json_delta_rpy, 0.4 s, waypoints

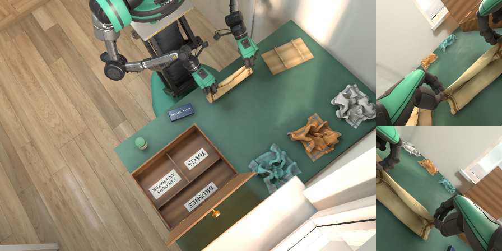R 394 -19 887, 20 0 -98, 97 15 19, 0, tips 16 41 122, 23 54 125, 6 54 124, -10 43 56, -22 42 51. L 395 190 886, 19 1 -98, -97 16 -19, 0, tips 16 -44 122, 23 -57 124, 6 -55 124, -10 -43 56, -22 -42 51. Base. Camera 946 -360 2203, -34 11 -93, 59 80 -12

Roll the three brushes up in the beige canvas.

{"right": {"position": {"x": -23.9, "y": 0.8, "z": -16.2}, "rotation": {"roll": 0.3, "pitch": -4.2, "yaw": 0.0}, "thumb": {"thumb_x": 0.1, "thumb_y": 5.3, "thumb_z": -2.1}, "index": {"index_x": -0.8, "index_y": -3.1, "index_z": -1.6}, "middle": {"middle_x": -0.1, "middle_y": -1.7, "middle_z": -0.7}, "ring": {"ring_x": -0.1, "ring_y": 0.2, "ring_z": -0.1}, "little": {"little_x": 0.6, "little_y": -0.5, "little_z": 0.3}}, "left": {"position": {"x": -24.1, "y": -0.3, "z": -16.2}, "rotation": {"roll": 0.1, "pitch": -4.2, "yaw": -0.1}, "thumb": {"thumb_x": 0.0, "thumb_y": -3.6, "thumb_z": -1.2}, "index": {"index_x": 0.0, "index_y": 1.5, "index_z": -0.6}, "middle": {"middle_x": -0.1, "middle_y": 2.0, "middle_z": -1.0}, "ring": {"ring_x": -0.2, "ring_y": -0.3, "ring_z": -0.2}, "little": {"little_x": 0.4, "little_y": 0.0, "little_z": 0.0}}}
